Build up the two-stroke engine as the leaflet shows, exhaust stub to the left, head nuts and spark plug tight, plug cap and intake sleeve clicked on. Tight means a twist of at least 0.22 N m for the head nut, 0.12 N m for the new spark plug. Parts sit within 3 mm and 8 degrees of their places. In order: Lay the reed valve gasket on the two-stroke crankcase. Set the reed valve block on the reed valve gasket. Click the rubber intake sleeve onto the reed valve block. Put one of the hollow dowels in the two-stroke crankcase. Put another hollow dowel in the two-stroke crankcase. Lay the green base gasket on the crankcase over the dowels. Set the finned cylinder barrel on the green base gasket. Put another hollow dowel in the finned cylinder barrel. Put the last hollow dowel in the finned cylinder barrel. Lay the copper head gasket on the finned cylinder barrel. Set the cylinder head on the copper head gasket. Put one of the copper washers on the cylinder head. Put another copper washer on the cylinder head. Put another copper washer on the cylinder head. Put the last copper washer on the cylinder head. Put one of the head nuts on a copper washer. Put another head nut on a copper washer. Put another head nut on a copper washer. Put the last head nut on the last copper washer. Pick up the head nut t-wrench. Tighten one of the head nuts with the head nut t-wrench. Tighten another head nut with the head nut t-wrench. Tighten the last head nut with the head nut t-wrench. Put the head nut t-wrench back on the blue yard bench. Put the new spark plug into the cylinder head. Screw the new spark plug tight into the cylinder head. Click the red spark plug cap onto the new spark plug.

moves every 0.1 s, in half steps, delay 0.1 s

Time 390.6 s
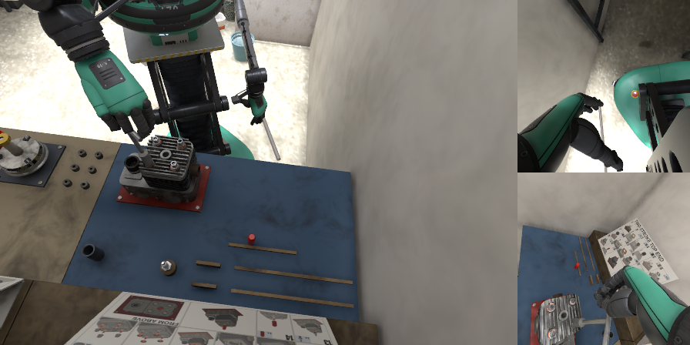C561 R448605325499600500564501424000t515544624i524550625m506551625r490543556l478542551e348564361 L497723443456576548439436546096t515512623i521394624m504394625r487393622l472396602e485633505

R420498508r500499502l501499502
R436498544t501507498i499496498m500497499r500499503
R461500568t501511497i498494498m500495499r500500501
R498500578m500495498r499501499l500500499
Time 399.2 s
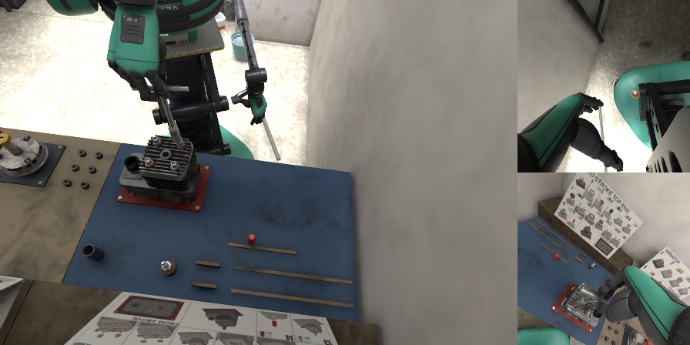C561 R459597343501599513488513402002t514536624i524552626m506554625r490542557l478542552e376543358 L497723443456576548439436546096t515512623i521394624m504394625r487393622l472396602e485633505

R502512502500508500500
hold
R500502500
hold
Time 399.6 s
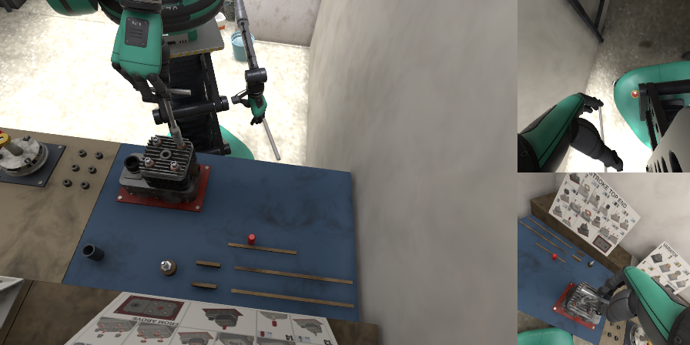C561 R459599344501599513485513402002t514536624i524552626m506554625r490542557l478542552e377543358 L497723443456576548439436546096t515512623i521394624m504394625r487393622l472396602e485633505

hold
hold
hold
hold
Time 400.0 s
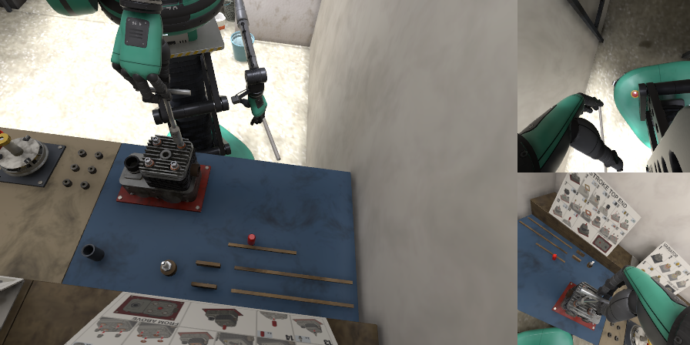C561 R459599344501599513485513402002t514536624i524552626m506554625r490542557l478542552e377543358 L497723443456576548439436546096t515512623i521394624m504394625r487393622l472396602e485633505

R500500500
R500500502502502500500
R502502502
R502504502504502500500
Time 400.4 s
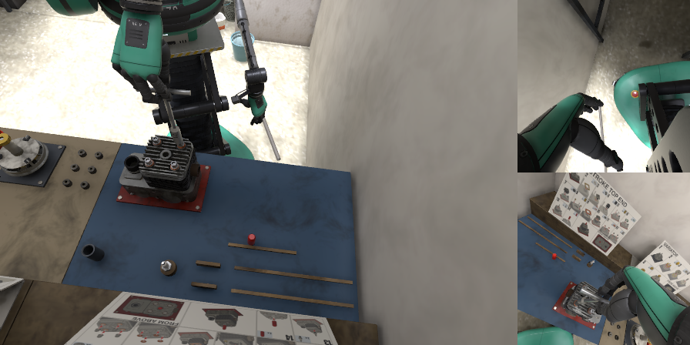C561 R459599344502599514484514402002t514536624i524552626m506554625r490542557l478542552e377543358 L497723443456576548439436546096t515512623i521394624m504394625r487393622l472396602e485633505

R502506502504504500500
R500506502504504500500
R500504500
R500502500502502500500
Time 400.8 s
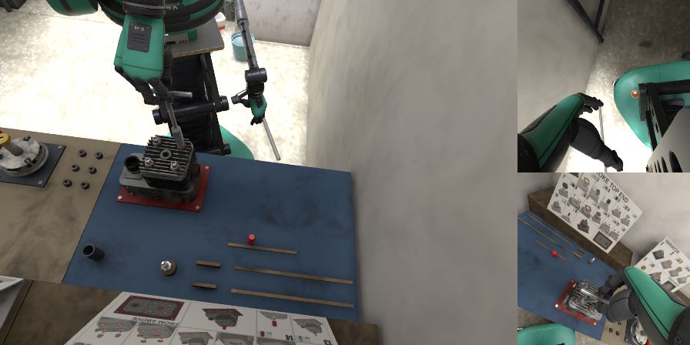C561 R460601344501599517482517403002t514536624i524552626m506554625r490542557l478542552e378544357 L497723443456576548439436546096t515512623i521394624m504394625r487393622l472396602e485633505

hold
hold
hold
hold
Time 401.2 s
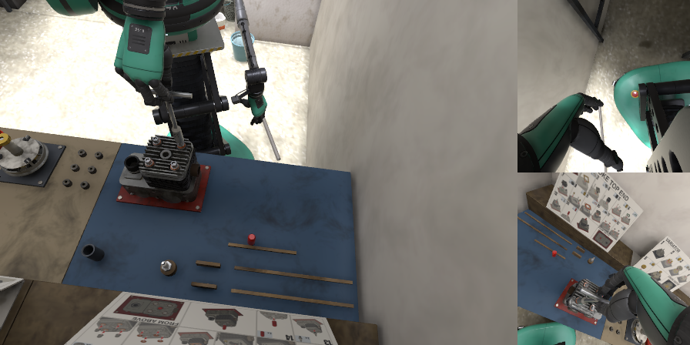C561 R460601344501599517481517403002t514536624i524552626m506554625r490542557l478542552e378544357 L497723443456576548439436546096t515512623i521394624m504394625r487393622l472396602e485633505

hold
R500498502
hold
R500500502
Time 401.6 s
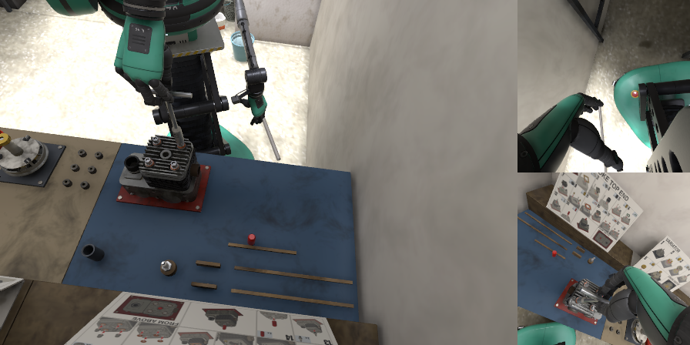C561 R460601344502599517481517403002t514536624i524552626m506554625r490542557l478542552e378544357 L497723443456576548439436546096t515512623i521394624m504394625r487393622l472396602e485633505

hold
Re500494504
R500502500
hold
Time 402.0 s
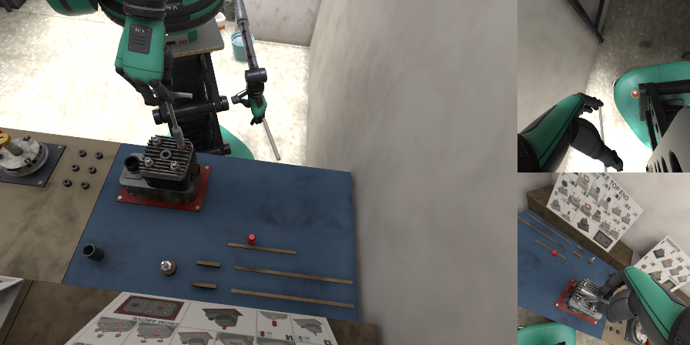C561 R460602344502599517481517403002t514536624i524552626m506554625r490542557l478542552e378543357 L497723443456576548439436546096t515512623i521394624m504394625r487393622l472396602e485633505

R498502502t500508497i499495498m500498499
R498502500
R500502500
R500504500
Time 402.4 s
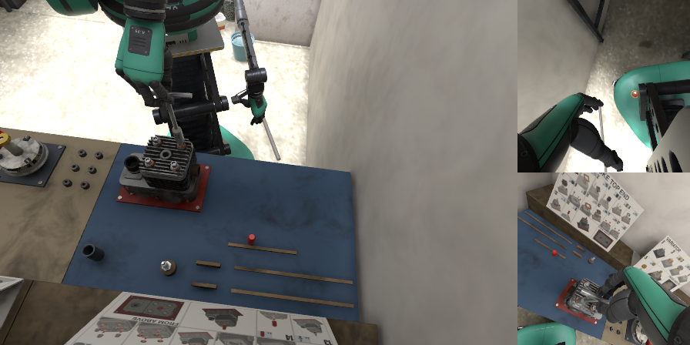C561 R459602344502599517481517403001t514536624i524551626m506554625r490542557l478542552e378543357 L497723443456576548439436546096t515512623i521394624m504394625r487393622l472396602e485633505

R500498500
hold
hold
hold
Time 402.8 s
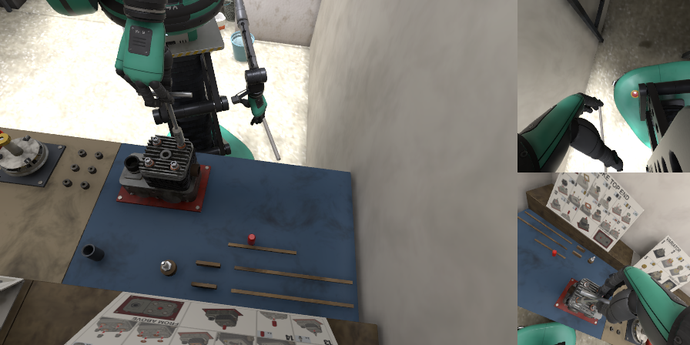C561 R459602344501599517481517403001t514536624i524551626m506554625r490542557l478542552e378544357 L497723443456576548439436546096t515512623i521394624m504394625r487393622l472396602e485633505

hold
Rt502507499
hold
R500496500
R500492500
R500492500
hold
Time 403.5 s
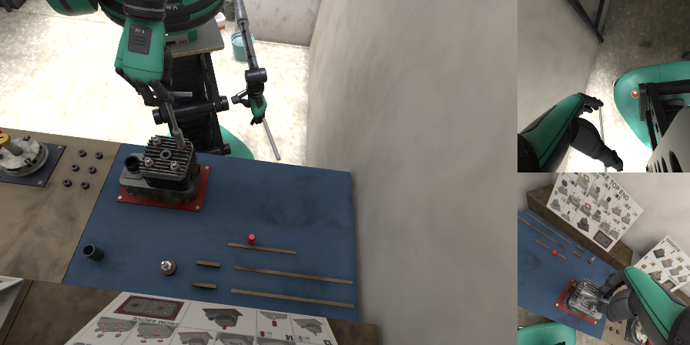C561 R459601344501599517481517403001t514536624i524551626m506555626r490542557l478542552e378543357 L497723443456576548439436546096t515512623i521394624m504394625r487393622l472396602e485633505

hold
hold
hold
hold
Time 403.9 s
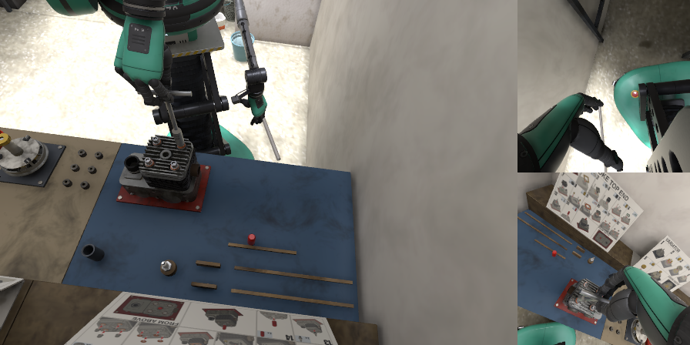C561 R459601344502599517481517403001t514536624i524551626m506555626r490542557l478542552e378543357 L497723443456576548439436546096t515512623i521394624m504394625r487393622l472396602e485633505

hold
hold
hold
Rt503507497m500496498
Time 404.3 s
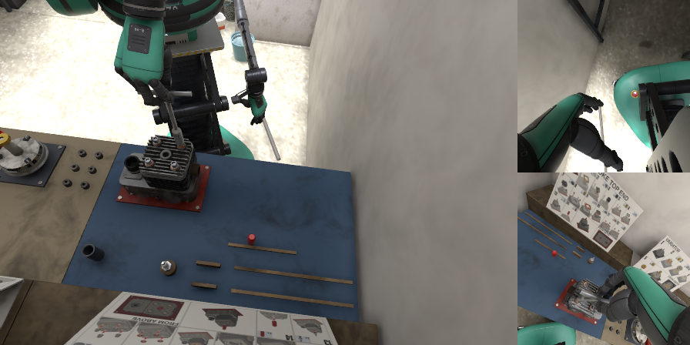C561 R459601344502599517481517403001t514536624i524551626m506555626r490542557l478542552e378543357 L497723443456576548439436546096t515512623i521394624m504394625r487393622l472396602e485633505

hold
hold
hold
hold
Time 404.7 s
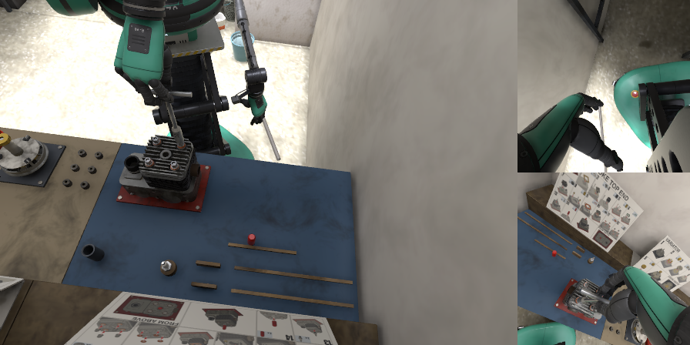C561 R459601344502599517481517403001t515536624i524551626m506554625r490542557l478542552e378543357 L497723443456576548439436546096t515512623i521394624m504394625r487393622l472396602e485633505

hold
R500496500502502500500
R500496500502504502500
R500498500504506502500
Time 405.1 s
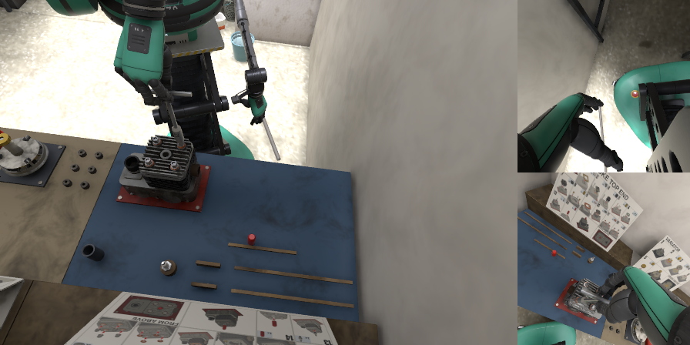C561 R459601344501598518480518404001t515536624i524551626m506554625r490542557l478542552e378543357 L497723443456576548439436546096t515512623i521394624m504394625r487393622l472396602e485633505

R500498500504506500500
R500498498504506500500
hold
R498498500502504502500
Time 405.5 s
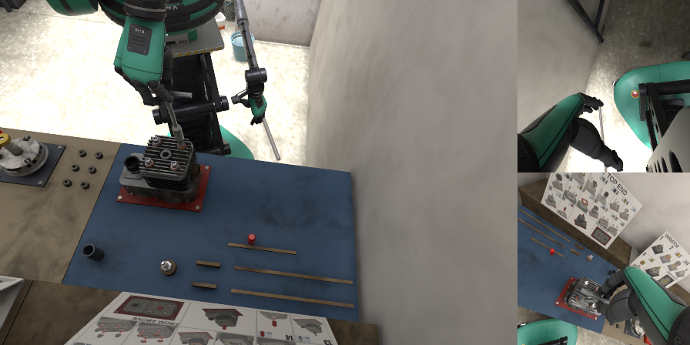C561 R459601344501598520476520405001t515536624i524551626m506554625r490542557l478542552e379543357 L497723443456576548439436546096t515512623i521394624m504394625r487393622l472396602e485633505

hold
hold
hold
hold
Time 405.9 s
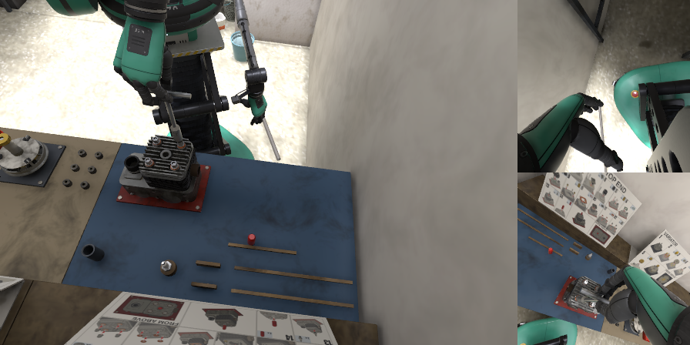C561 R459601344501598521474520406001t515536624i524551626m506554625r490542557l478542552e380543357 L497723443456576548439436546096t515512623i521394624m504394625r487393622l472396602e485633505

hold
hold
hold
hold
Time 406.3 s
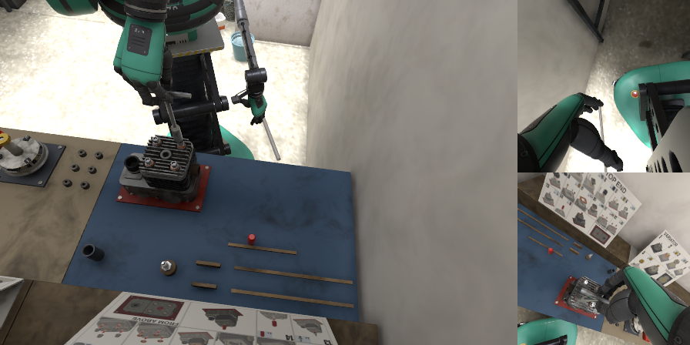C561 R459601344501598521474520405001t515536624i524551626m506554625r490542557l478542552e380543357 L497723443456576548439436546096t515512623i521394624m504394625r487393622l472396602e485633505

hold
hold
R502498500
R502500498500498500500
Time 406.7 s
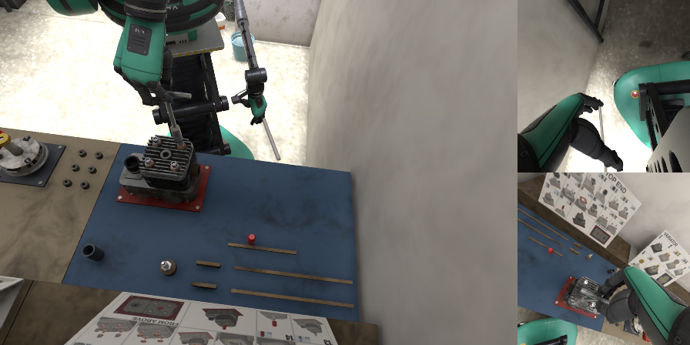C561 R459601344501598521474520405001t515536624i524551626m506554625r490542557l478542552e380543357 L497723443456576548439436546096t515512623i521394624m504394625r487393622l472396602e485633505

hold
R500500498500496500500t501507498
R502500498
R502500498
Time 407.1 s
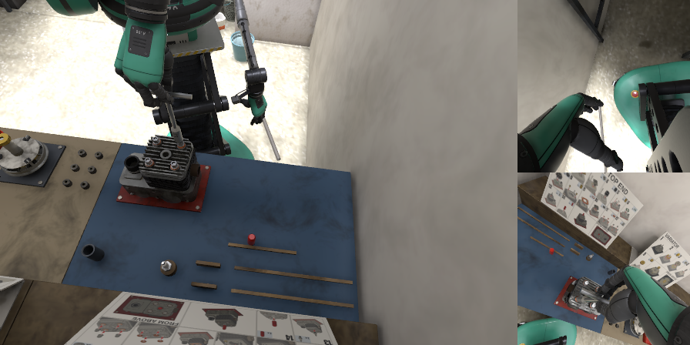C561 R460601344500598521477520405001t515536624i524551626m506554625r490542557l478542552e380544357 L497723443456576548439436546096t515512623i521394624m504394625r487393622l472396602e485633505

R502500498500498500500
hold
R500502500
hold
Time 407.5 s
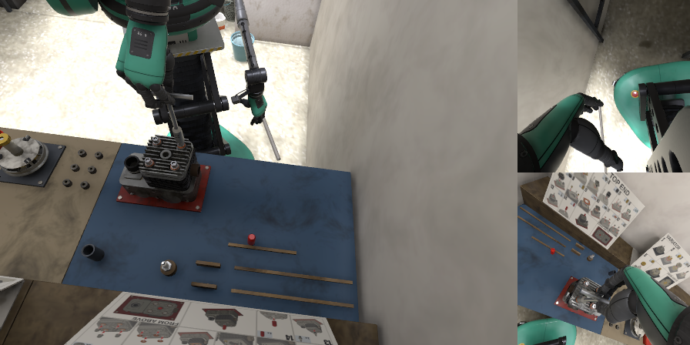C561 R460602344500598521477520405001t515536624i524551626m506554625r490542557l478542552e380544356 L497723443456576548439436546096t515512623i521394624m504394625r487393622l472396602e485633505

R500502500
R500502500
R500502500
R500502500
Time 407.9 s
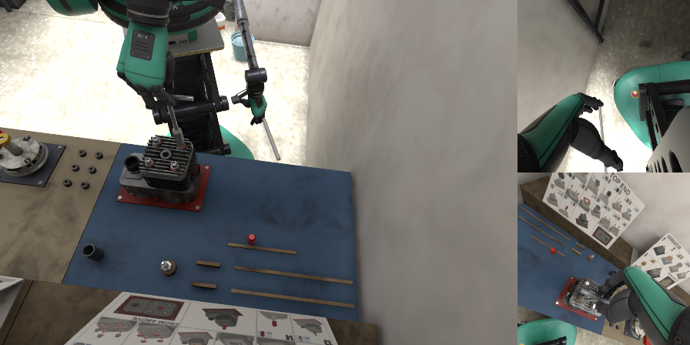C561 R460603343500598521477520405001t515536624i524551626m506554625r490542557l478542552e380544356 L497723443456576548439436546096t515512623i521394624m504394625r487393622l472396602e485633505

R500502500
R500504500
R500506500
R500506502
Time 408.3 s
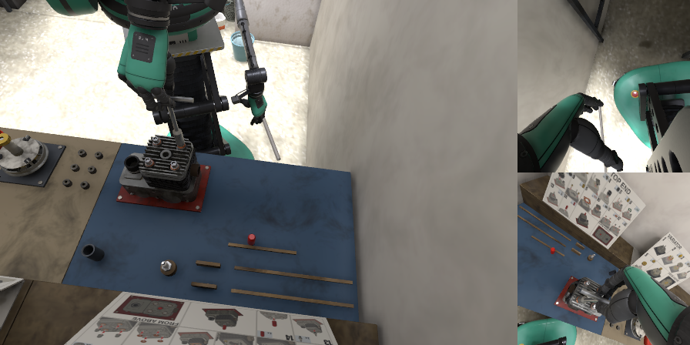C561 R460604343500598521477520405001t515536624i524551626m506554625r490542557l478542552e380545356 L497723443456576548439436546096t515512623i521394624m504394625r487393622l472396602e485633505

R500506502
R500506500
R500506500
hold
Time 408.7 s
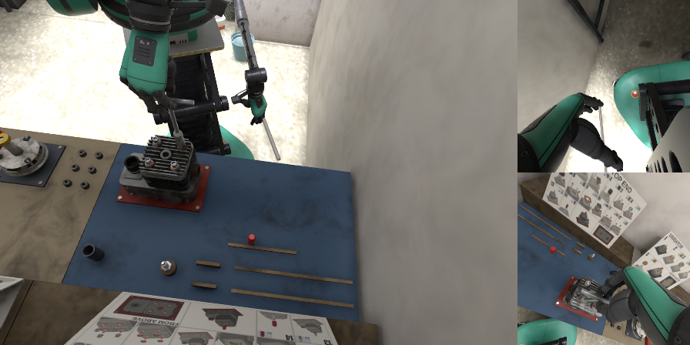C561 R460605344500598521477520405001t514536624i524551626m506554625r490542557l478542552e380545356 L497723443456576548439436546096t515512623i521394624m504394625r487393622l472396602e485633505

R500498500
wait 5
Rt501504499i499498499m500498499
Rt500501500i500499500m500499500
Rt500499500i500501500m500501500
Rt500498500i500502500m500502500
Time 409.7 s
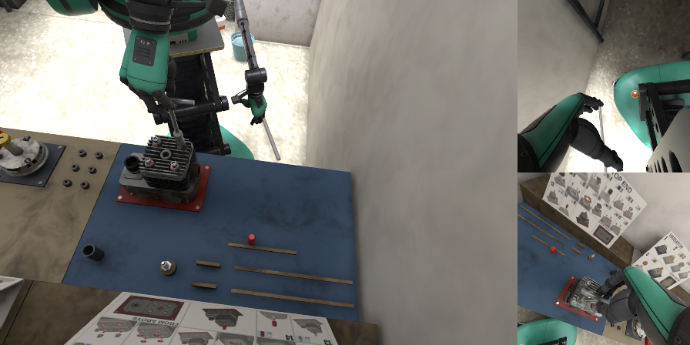C561 R460605343500598521477520405003t514535624i524552626m506554625r490542557l478542552e380545356 L497723443456576548439436546096t515512623i521394624m504394625r487393622l472396602e485633505

Rt500498500i500502500m500503500
Rt500497500i500503500m500503500
Rt500493500i500512500m500509500r500500502l500499502
Rt501494500i500513500r500500504l500498503
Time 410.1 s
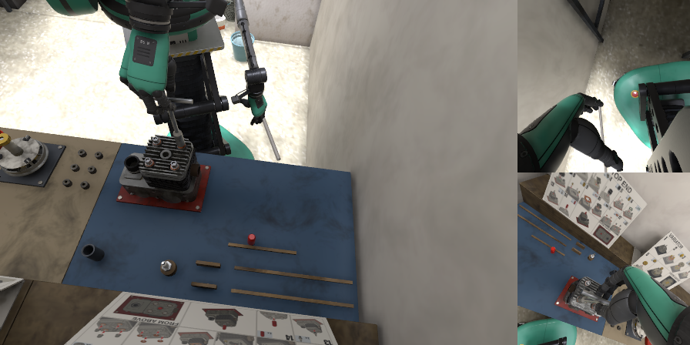C561 R460605343500598521477520405012t514531624i524557626m506559625r490542558l478541553e380545356 L497723443456576548439436546096t515512623i521394624m504394625r487393622l472396602e485633505

Rt501497500i500509500m500506500l500499502
Rr500500504l501498503
R500492500m500501500r500500502l501499503
R500476500r500500502l501499503
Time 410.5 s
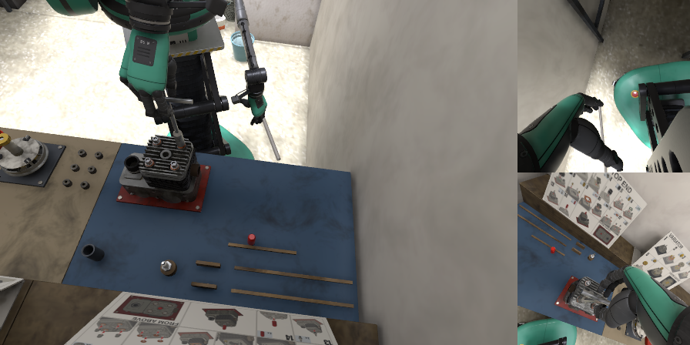C561 R460604343500598521477520405022t515528624i524566626m506565625r490542563l478539557e380545356 L497723443456576548439436546096t515512623i521394624m504394625r487393622l472396602e485633505

R500466504498500500500t500505500i499493499m500495500r500498503l500500503
R498466514494500499500m500495500
R499476526488500500500i500494500m500495500
R501488540480500499500t500504500i500496500m500495500
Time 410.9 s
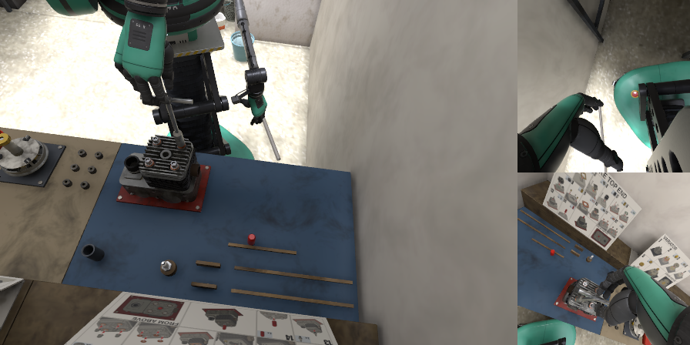C561 R460598346501599516477516404012t515532624i524559625m506560625r490540566l478539559e380542358 L497723443456576548439436546096t515512623i521394624m504394625r487393622l472396602e485633505

R502500547476500501500i500496500m500495500l501500500
R503508543478500501500t500504500i500495500m500495500
R502518532484502500500t500504500i500495500m500495500
R500530518t500504500i500495500m500495500e516494504
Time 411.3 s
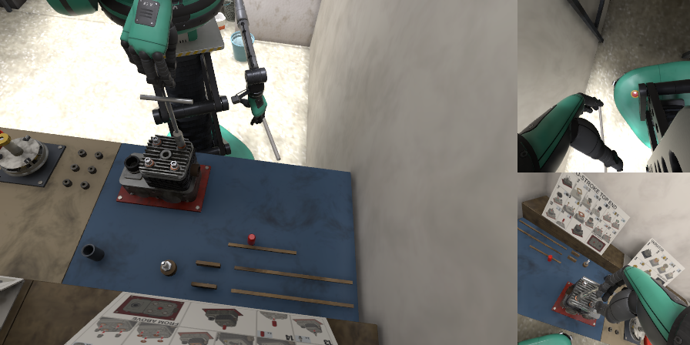C561 R460600354501600500477501403002t515537624i524554626m506554625r490540566l479539559e384538360 L497723443456576548439436546096t515512623i521394624m504394625r487393622l472396602e485633505

R505532505498500500500t500504500
R521520495t500504500
R537506480t500504500
R545500461t500503499i499497499m500498499
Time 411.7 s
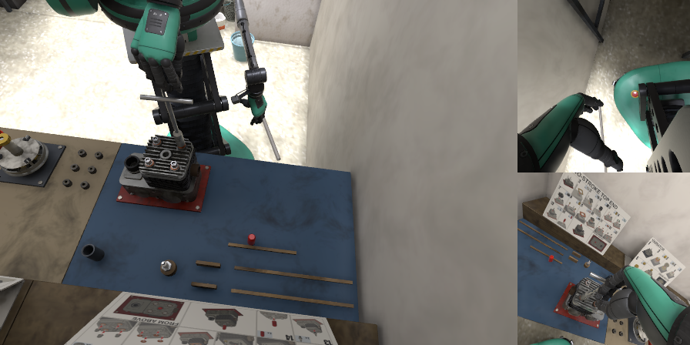C561 R464604353501600500477500403000t515541625i524551626m506551626r490540566l479539559e389538360 L497723443456576548438436546096t515512623i521394624m504394625r487393622l472396602e485633505

R536498442t500507497i499495498m500495498r500501498l500501498
R509500425t501508497r500500497l501500497
R477500425t500504499i499498500m500499500r500500497l501500497e467512492
R445502443r500500497l500500498e440508498
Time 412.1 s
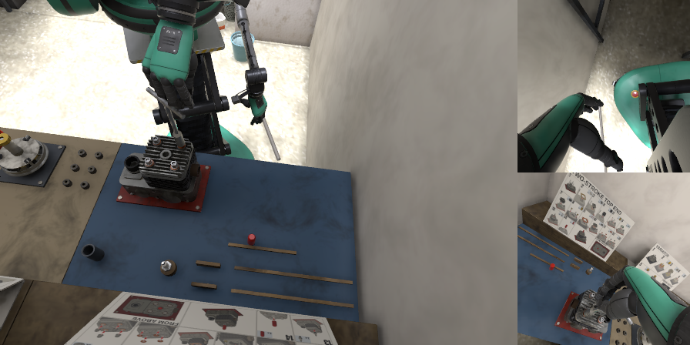C561 R467604339500600500477500403000t515541624i524550625m506549625r490540563l479539557e389541357 L497723443456576548439436546096t515512623i521394624m504394625r487393622l472396602e485633505

R427500473l500501498e423506506
R420500510m500499499r500501498
R434498542t500503499i500498499r500501499
R461498568r500501500
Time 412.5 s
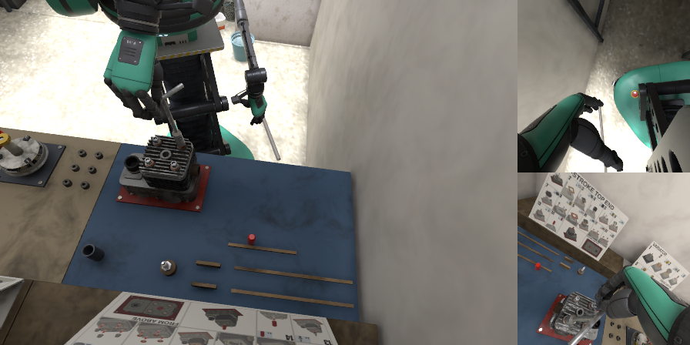C561 R452604339501600499477500403000t515541624i523550626m507550625r490541561l479540555e373543359 L497723443456576548439436546096t515512623i521394624m504394625r487393622l472396602e485633505

R496500578t500504499r500500501l500500501
R533500573e550472504
R560500550r500500499l501500500e578472502
R578500518r500500499l501500499e587484497
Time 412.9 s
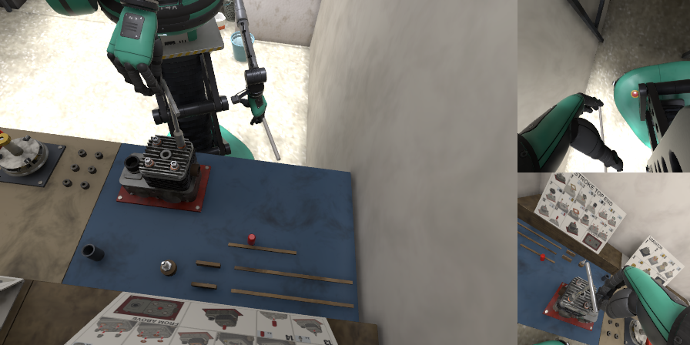C561 R456604353501600499477499403000t515541624i524550626m507550625r490541561l478540556e381538361 L497723443456576548439436546096t515512623i521394624m504394625r487393622l472396602e485633505

R577502481e573500493
R559500447
R527500427
R492500422
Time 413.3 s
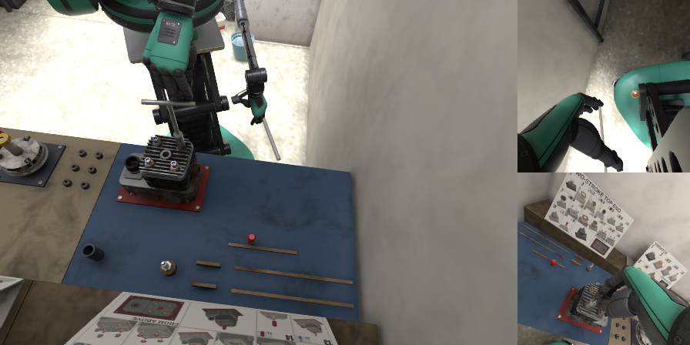C561 R469604345500600500477500403000t515541624i524550625m506550625r490541561l479540555e391540358 L497723443456576548439436546096t515512623i521394624m504394625r487393622l472396602e485633505

R458500434
R431500459l500500501e427510501
R422500494e420502512
R428500531
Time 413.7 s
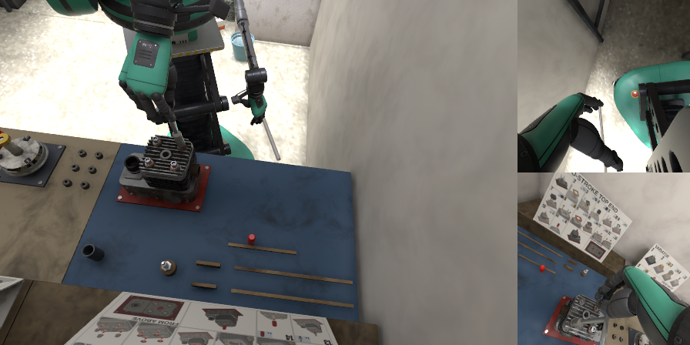C561 R457605336501600500477500403000t515541624i524550625m507550625r490541561l479540555e378542358 L497723442456576548439436546096t515512623i521394624m504394625r487393622l472396602e485633505

R448500560
R482498576t500503499
R519500575
R553500559e570474503
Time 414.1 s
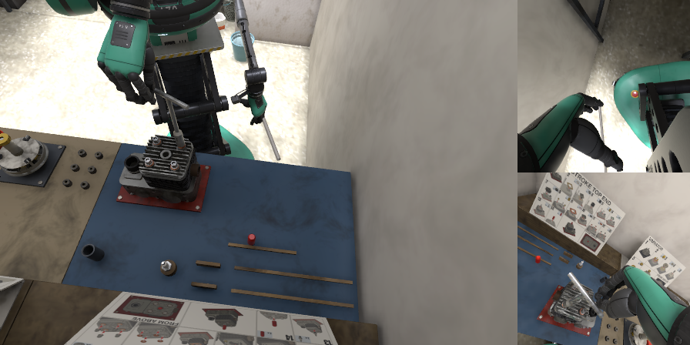C561 R452605350501600499477499403000t515541624i524550625m507550625r490541561l479540556e375540360 L497723443456576548438436546096t515512623i521394624m504394625r487393622l472396602e485633505

R575500532e585478501
R581500496t500505498i499497499r500500501
R567500462t501509497i498495498m499496498r500501500l500500499
R541500433t501511496i498495498m499495497r500501498l500501498
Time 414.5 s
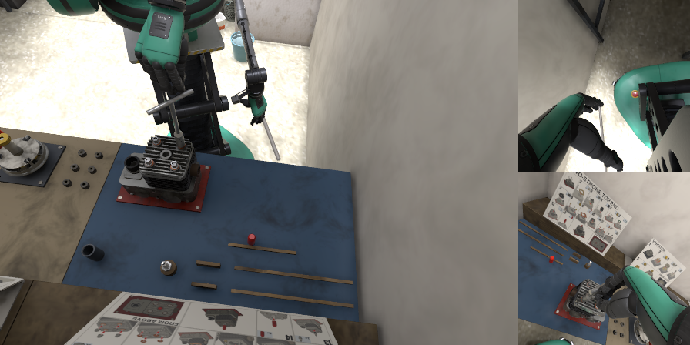C561 R467605351500600500477500403000t515542624i524550625m506550625r490541561l478540555e391538360 L498723443456576548439436546096t515512623i521394624m504394625r487393622l472396602e485633505

R506500420
R469502426i499495498r500501497l501501498e459514491
R440500448r500501497l500501498e434508500
R422500482m500496498l500501498e420506508
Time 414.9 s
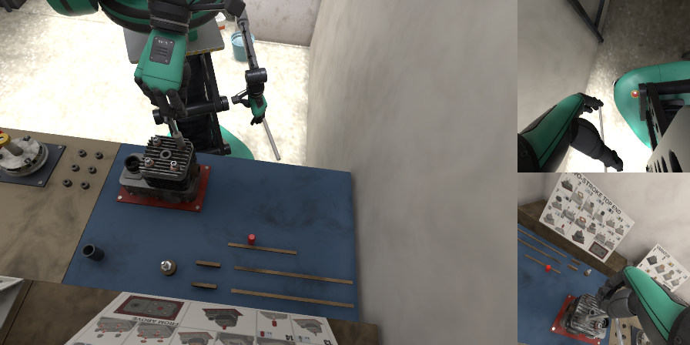C561 R463605336500600500477500403000t515542624i524550625m506549624r490543558l479541553e384541358 L497723442456576548439436546096t515512623i521394624m504394625r487393622l472396602e485633505

R423500519t500503499i499498499m500499500r499501498l500501498
R439500551r499500500l500499500
R469498571t500502499i500499500m500499500r500499502l501499502
R504500579m500499499r500499503
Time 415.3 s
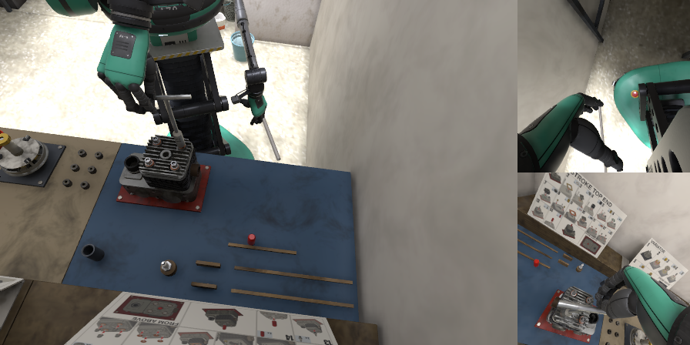C561 R450605344501600499477500403000t515542624i524551626m506550625r490542557l478541552e372541360 L497723443456576548438436546096t515512623i521394624m504394625r487393622l472396602e485633505

R540500567i500498499r500499503l501499502e558472505
R569500543e585474501
R579500510t500503499i499498499l500499501e585488497
R571502479t500507498i499496499m500497499e567502492
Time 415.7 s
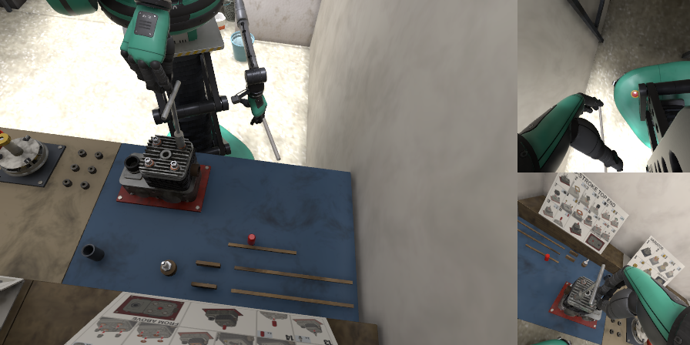C561 R462605354500600499477499403000t515541624i524550625m506550625r490541560l479540554e387537361 L497723443456576548439436546096t515512623i521394624m504394625r487393622l472396602e485633505

R553500460t501511496i498495498m500495498r500500499l500501499
R532500458r500501498
R515502464r500501497l501501498
Rl500501498
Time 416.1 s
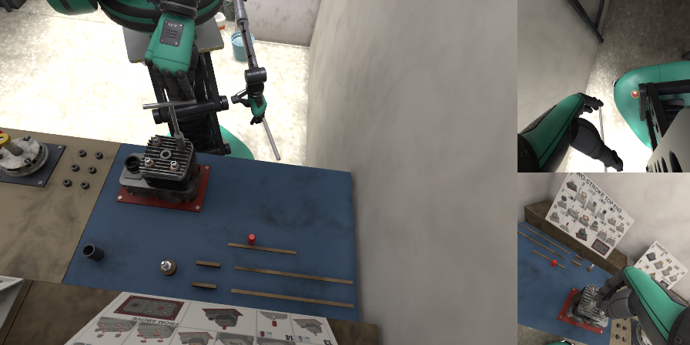C561 R469604348500600500477500403000t515540624i523547624m506544623r490542558l478541553e393538359 L497723443456576548438436546096t515512623i521394624m504394625r487393622l472396602e485633505

Rr500501498
Rt500505498i501501500m500504501r500501498l500501498
R501506488i501502501m500505502r500500501l501500500
R499506496t501505498r500499502l501499502
